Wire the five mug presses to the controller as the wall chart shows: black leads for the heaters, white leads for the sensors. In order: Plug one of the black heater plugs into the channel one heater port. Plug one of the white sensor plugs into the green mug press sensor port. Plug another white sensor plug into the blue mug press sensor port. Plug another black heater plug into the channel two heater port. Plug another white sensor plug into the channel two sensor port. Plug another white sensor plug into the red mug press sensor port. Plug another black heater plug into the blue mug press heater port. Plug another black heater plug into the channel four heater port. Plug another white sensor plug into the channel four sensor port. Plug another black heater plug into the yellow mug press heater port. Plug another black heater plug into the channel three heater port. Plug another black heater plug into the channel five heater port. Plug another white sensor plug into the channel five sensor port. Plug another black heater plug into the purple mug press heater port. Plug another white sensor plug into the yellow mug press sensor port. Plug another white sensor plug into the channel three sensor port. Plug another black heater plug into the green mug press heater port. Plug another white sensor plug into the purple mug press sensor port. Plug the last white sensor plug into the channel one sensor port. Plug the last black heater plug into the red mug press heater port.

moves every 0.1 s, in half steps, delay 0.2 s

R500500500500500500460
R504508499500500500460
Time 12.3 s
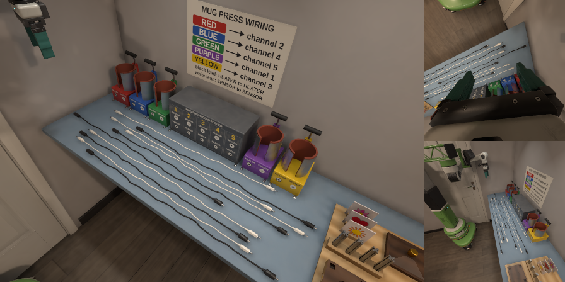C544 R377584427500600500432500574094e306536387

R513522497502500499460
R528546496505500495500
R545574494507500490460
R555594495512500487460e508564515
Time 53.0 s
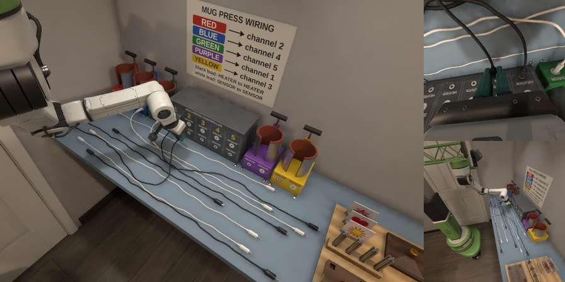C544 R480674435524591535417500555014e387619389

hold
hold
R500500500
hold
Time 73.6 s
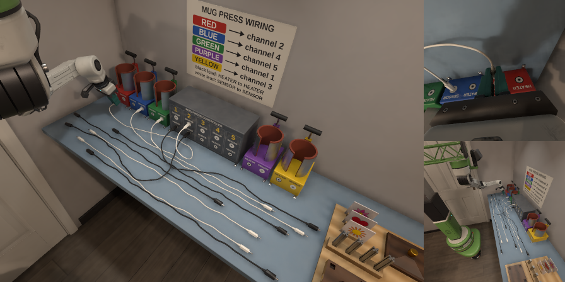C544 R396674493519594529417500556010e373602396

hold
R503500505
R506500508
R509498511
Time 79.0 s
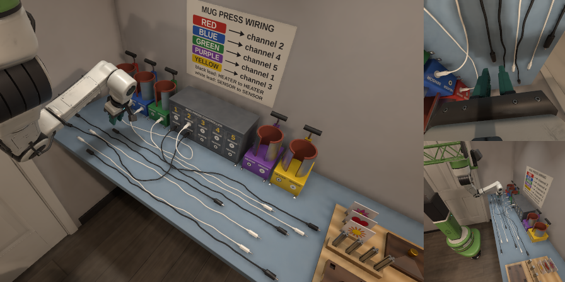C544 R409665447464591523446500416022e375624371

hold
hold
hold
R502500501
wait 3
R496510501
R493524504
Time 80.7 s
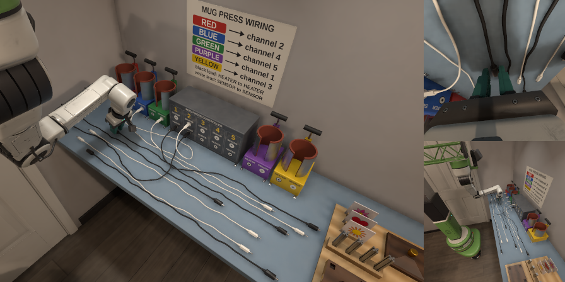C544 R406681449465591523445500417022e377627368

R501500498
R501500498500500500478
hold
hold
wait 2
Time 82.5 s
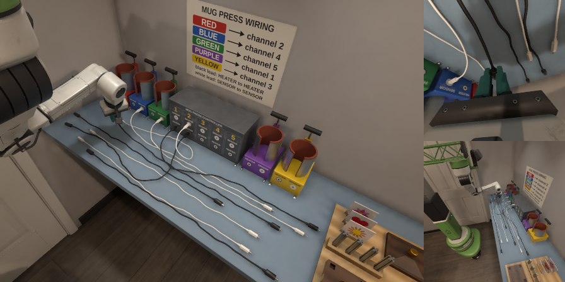C544 R405668458479591537412500452014e365617371

R504494538500560500500
R504496538501560498500
R504498538501560498500
R504498538500560500500e485464525
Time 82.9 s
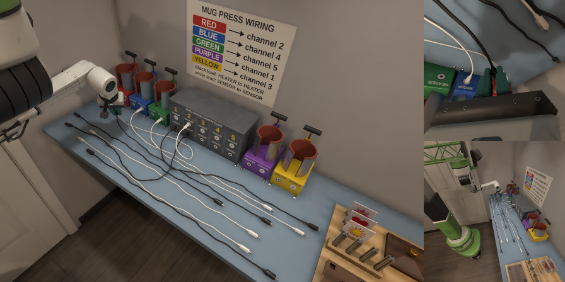C544 R406667466497591542400500494014e359610373

R505500541500560500500e491464531
R506508545501560498500e504474537
R508518546501556498500
R512530539502540501500
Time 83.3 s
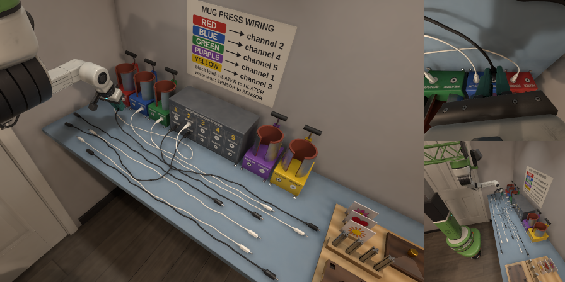C544 R407668475516591539407500538014e358603380

R516538532502520501500
R518528526
R517512521500502500500
R509502513
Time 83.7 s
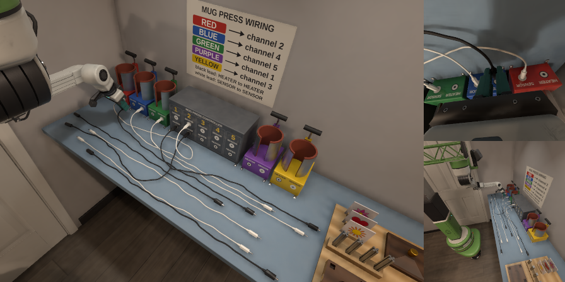C544 R410674482523591535416500555014e365604387

hold
hold
hold
R503500503
R504500507
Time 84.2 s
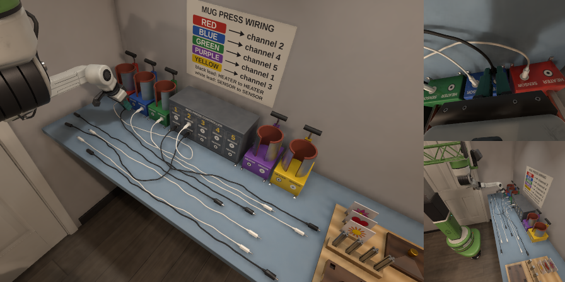C544 R411674484523591535417500555014e366604389

R507498512
R507498512
R507500510
R509500513
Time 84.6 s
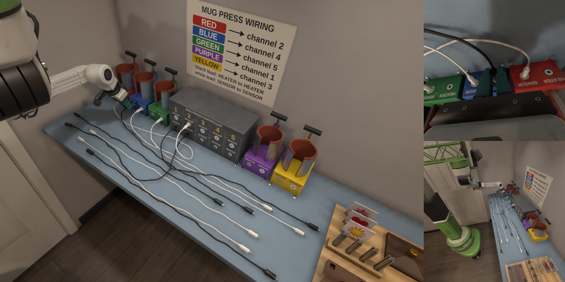C544 R412674486523591535417500555014e368603391

R510500517
R512500518
hold
R507500510
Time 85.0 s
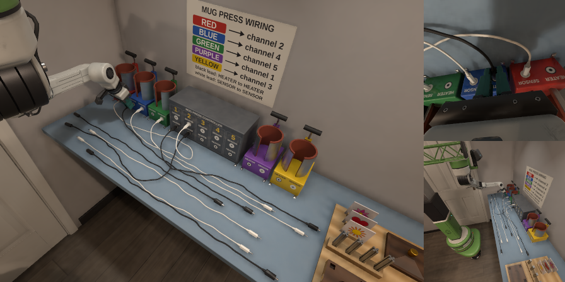C544 R413674487523591534417501555014e370603393

hold
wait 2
R503500505
R499500498
hold
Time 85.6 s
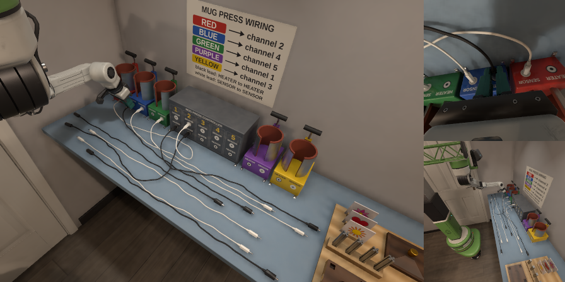C544 R413674488523591534417500555014e370603393

R499500498
hold
hold
R499500498500500500513
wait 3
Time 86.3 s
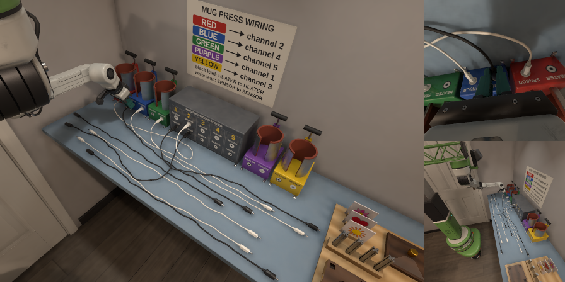C544 R413674488524590536417500555014e369603392

hold
R500498500
R497490495e490490499
R493476490
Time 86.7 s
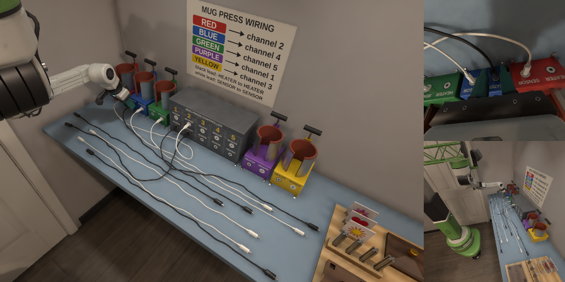C544 R413675487523591535417500555027e369603392

R486450477500504500495
R479422465500508500500
R491416452500512500500
R517436438500516500500e457480469
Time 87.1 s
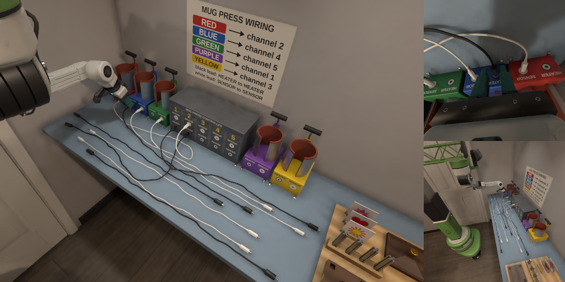C544 R411667484524591535418500557027e362600388

R552464427498520499500
R579486418498524499500
R595498413498528499500e499514487
R600504412500532500500e505512495
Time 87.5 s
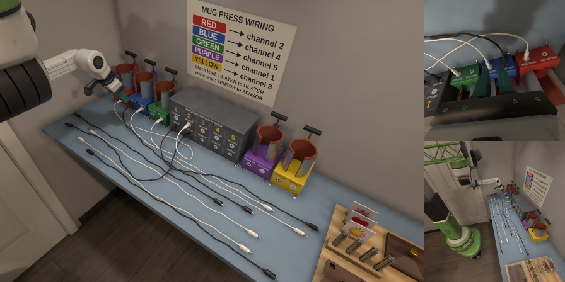C544 R417655470528590532425500566022e356598382

R600504412500534500500e510512501
R600504410498536499500e516512509
R600502410498538499500e521510514
R600502412500538500500e526510520
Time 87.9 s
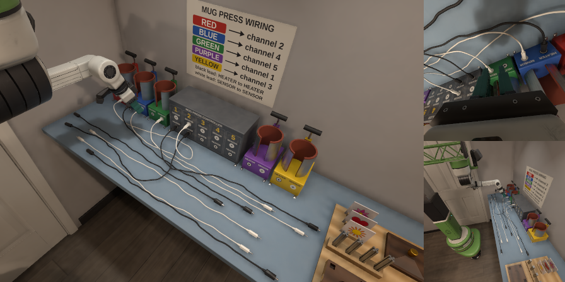C544 R438656452534591525443499582022e357601382

R600502412500538500500e532510526
R598504411498540499500e539512532
R598502411498542499500e546510536
R596502411500542500500e553510540
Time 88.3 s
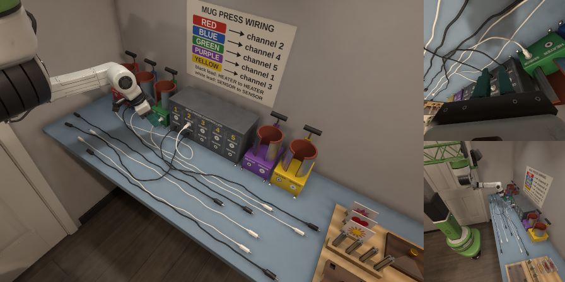C544 R460657433540591514468499595022e364603387

R596502411500540500500e561512540
R596502411500540500500e570514540
R596502411500538500500e578512541
R596502411498538499500e587512539
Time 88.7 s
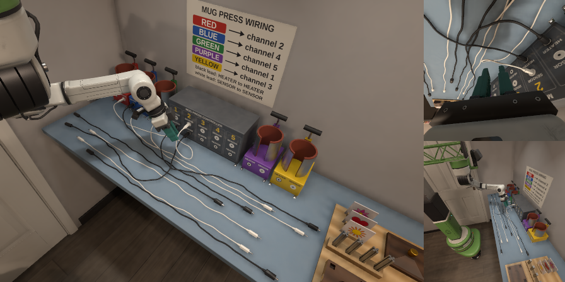C544 R480657414542591501498500600022e377606396

R595502413498536499500e594512535
R595502413501534498500e600510530
R595504413501532498500
R595502413500530500500
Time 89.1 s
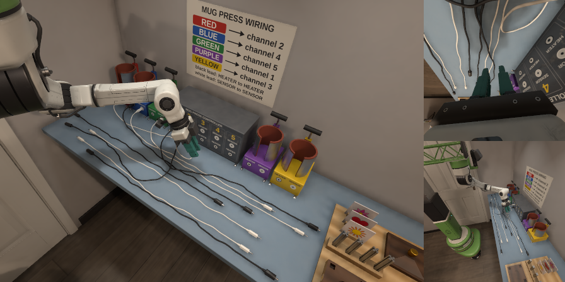C544 R501658395540591489525500597022e397608404

R595502415500526500500
R593502414501524498500
R585502420501520498500e605500494
R570502435500514500500e589496494
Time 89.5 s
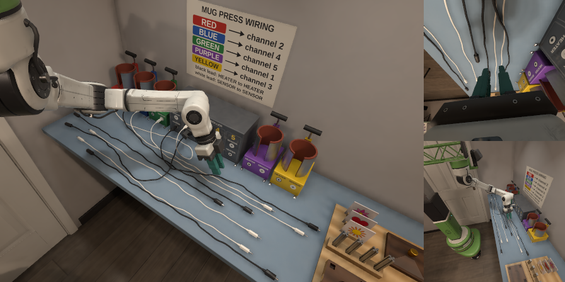C544 R521659376537591481545500589022e422610406

R555508453500508500500e565500489
R538516467501504498500e544506485
R530522475e529508485
R524526482
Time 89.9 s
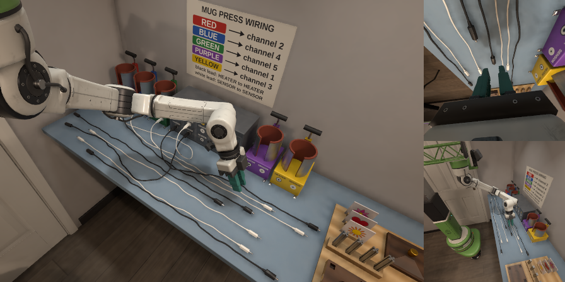C544 R536660364535591477554500584022e438610403

R516520488
R506508493
hold
R500500500
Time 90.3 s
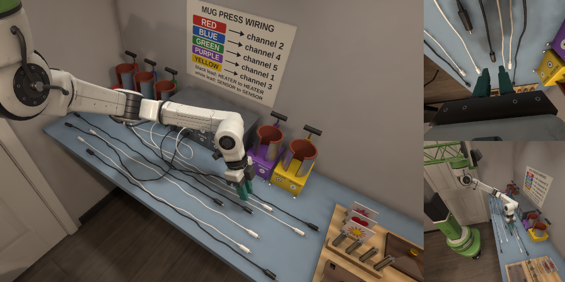C544 R540665360535591478554500584022e441611401

hold
R502506499
R505516495
R508534492500502500500
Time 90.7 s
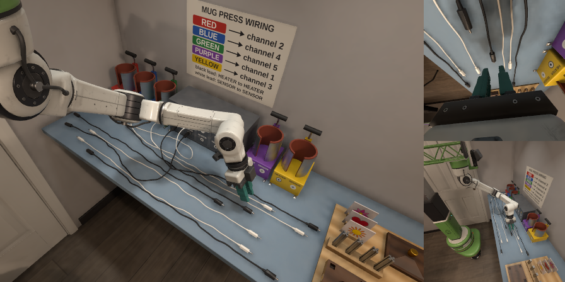C544 R540666360536591478554500584022e441611401

R513550491
R513556491
R508552494
R503540497
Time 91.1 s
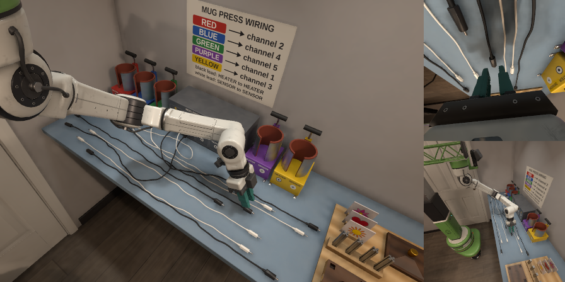C544 R543675358535591477555500584022e443615397

R501528498
R500516500
hold
hold
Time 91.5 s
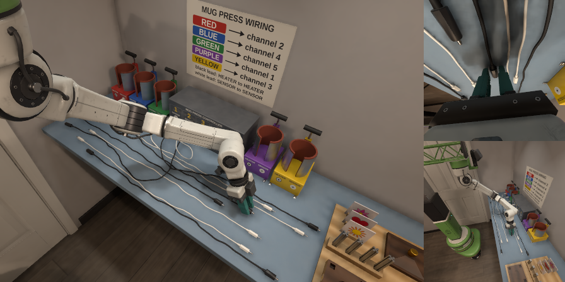C544 R543682358535591477555500584022e444617395

R500500500500500500478
hold
hold
hold
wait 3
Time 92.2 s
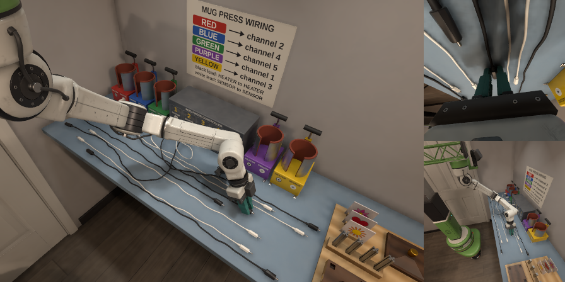C544 R543682358535591477555500584014e444617394

hold
R495484505
R487464511500496500500e486486519
R474442526500480500500
R463434544500464500500
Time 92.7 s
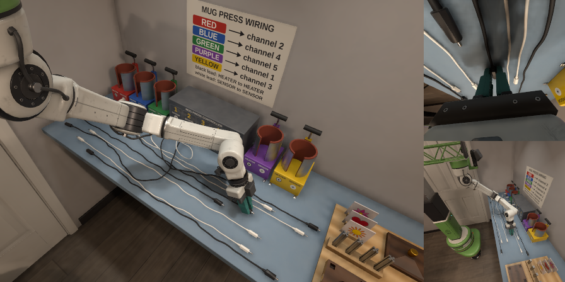C544 R542680359536591477554500584014e442616396

R455448562498448499500
R452468574499440502500
R454486574499436502500
R457494573500434500500
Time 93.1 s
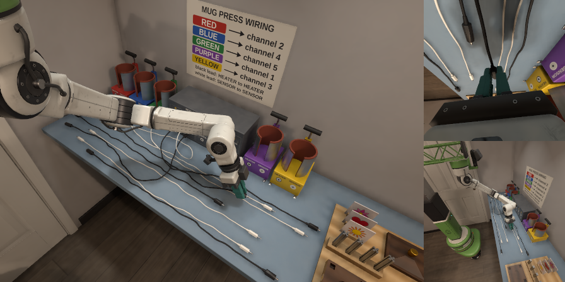C544 R534668369541590488527500596014e428617399

R457498571500434500500e454520481
R458498569502436501500
R458498569501436502500
R455498572499434502500
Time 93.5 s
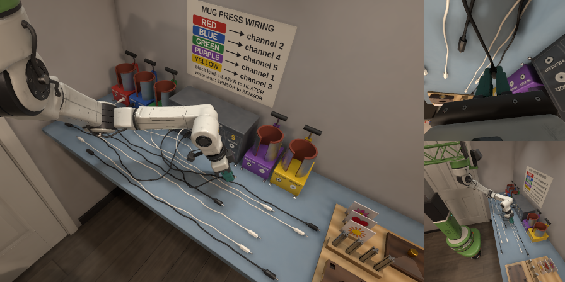C544 R525667385542590509479500598014e418621395

R452498576500434500500
R449500579502436501500
R452506576502446501500
R460514570500458500500e486506492
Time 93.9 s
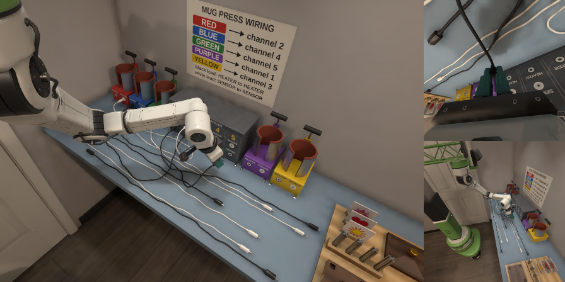C544 R515667401533591527436501577014e412626389

R481530553500474500500
R503542540500486500500
R515532529500494500500
R514514525
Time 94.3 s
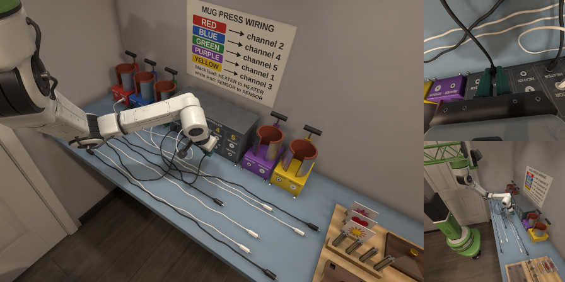C544 R508671414524591535418500557014e412627387

R510502515
hold
hold
hold
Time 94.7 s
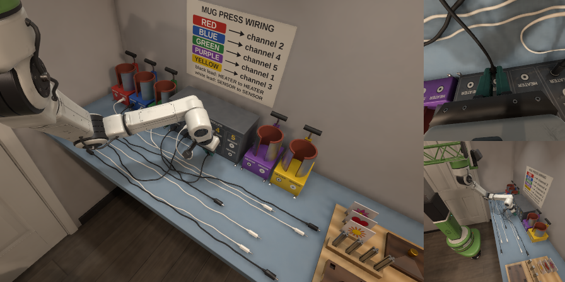C544 R511675418524591535417500555014e414627388

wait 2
R503498503
R506498508
R507498510
R507500512
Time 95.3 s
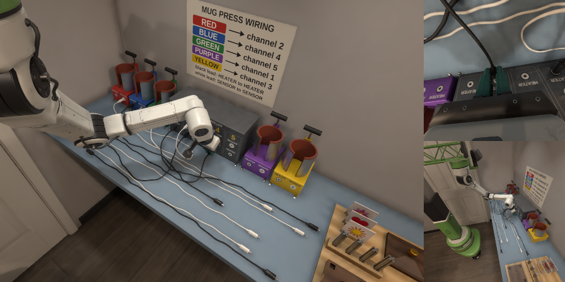C544 R511674419524591535417500555014e415627388

R507500512
R507500510
R509500513
R510500515
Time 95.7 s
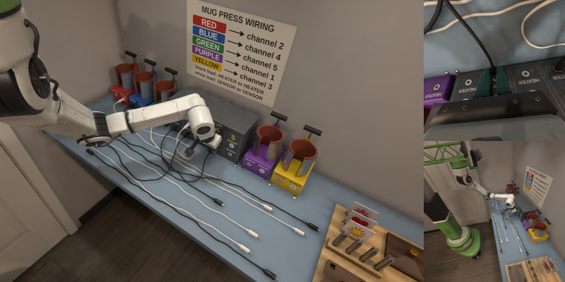C544 R512674421523591535417500555014e416626389

R510500515502500499500
R507500510
hold
hold
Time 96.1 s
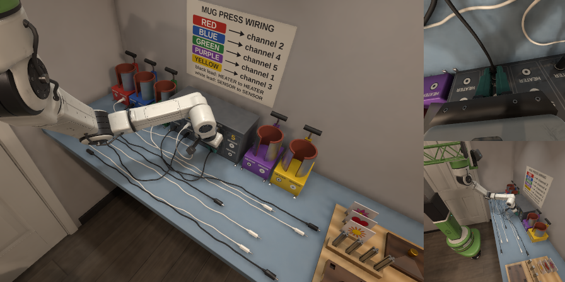C544 R513674422523591535417500555014e417625390

R501500502
R499500498
hold
hold
R499500498500500500513
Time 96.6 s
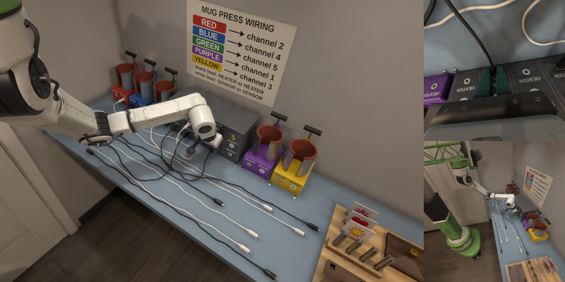C544 R513674422524590536417500555014e417626390

hold
hold
hold
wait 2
R499496498
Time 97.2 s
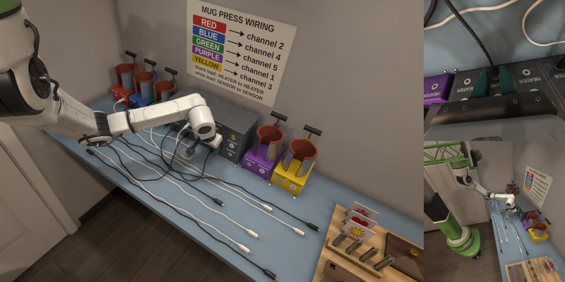C544 R513675422524590535417500555027e416626389

R493486488
R486474475500502500493e485498502
R488460453499516502500e479494507
R498450433498532501500e483490510
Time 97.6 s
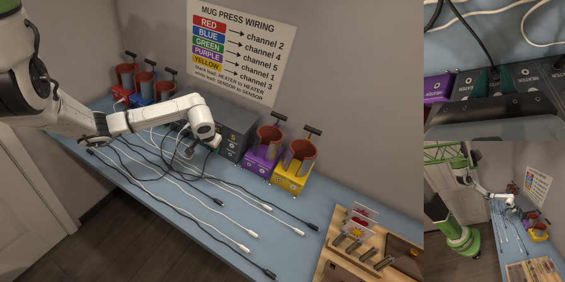C544 R512672419524590535417500556027e415626389

R528460423498546501500e505484518
R559478423497558503500
R571488426497566503500
R567490434497566503500
